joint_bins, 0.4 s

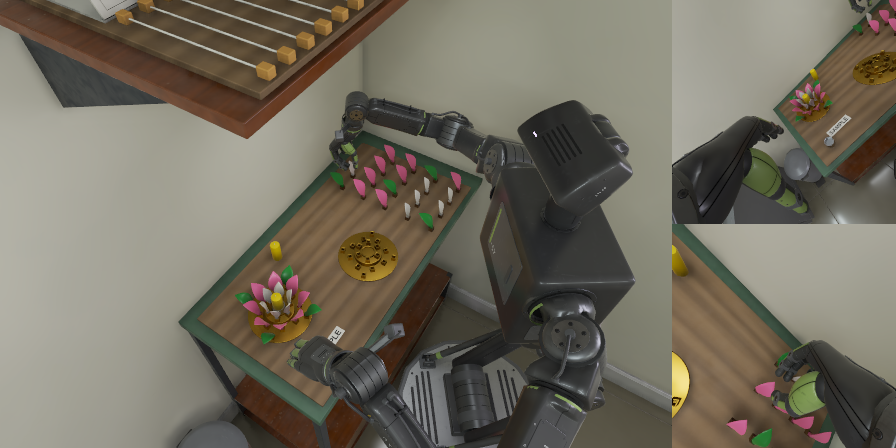R joints 16 62 3 89 55 -96 23, 405 -523 160, -36 18 -92, 82 -41 -40, 20, tips 15 29 125, 24 64 126, 6 65 126, -10 40 66, -21 39 59. L joints 67 56 -46 113 84 -80 4, 463 200 310, 0 0 -100, -70 72 0, 96, tips 15 12 123, 21 -106 124, 4 -106 125, -13 -107 122, -28 -104 102. Torso joints 477. Base. Camera 409 547 1192, 3 -63 -78, -100 0 -4

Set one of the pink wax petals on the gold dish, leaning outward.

142 115 111 82 118 135 124 53 128 128 128 128 128 128 128 128 128 128 128 128 128 128 128 128 128 128 128 128 128 128 255 128 128 128 128 128 128 128 128 128 128 128 128 128 128 128 128 128 128 128
